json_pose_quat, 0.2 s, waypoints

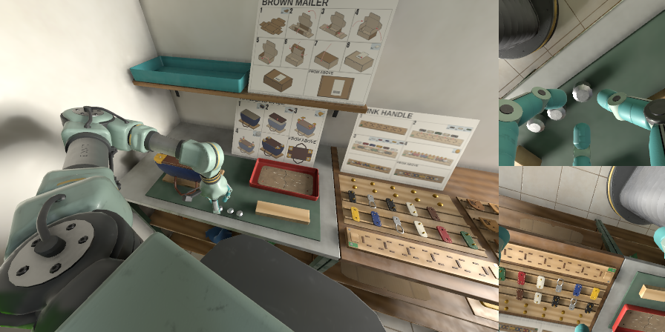R 330 -350 1117, 0 0 -100, 0 100 0, 142, tips 0 -82 147, 71 41 146, -71 41 146. L 318 309 859, 0 0 -100, -13 99 0, 36, tips 0 26 147, 22 -13 146, -23 -13 146. Base. Camera 94 41 1406, 59 35 -72, 50 -86 0
{"right": {"position": [0.330, -0.350, 1.117], "rotation": [0.001, 0.000, 1.000, 0.002], "gripper": 0.142, "thumb": [0.000, -0.082, 0.147], "index": [0.071, 0.041, 0.146], "middle": [-0.071, 0.041, 0.146]}, "left": {"position": [0.318, 0.309, 0.859], "rotation": [0.000, 0.063, -0.998, 0.000], "gripper": 0.036, "thumb": [0.000, 0.026, 0.147], "index": [0.022, -0.013, 0.146], "middle": [-0.023, -0.013, 0.146]}, "base": [0.000, 0.000, 0.000]}

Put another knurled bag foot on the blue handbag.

{"right": {"position": [0.329, -0.350, 1.117]}, "left": {"position": [0.318, 0.309, 0.856], "gripper": 0.035, "thumb": [0.000, 0.026, 0.146]}}
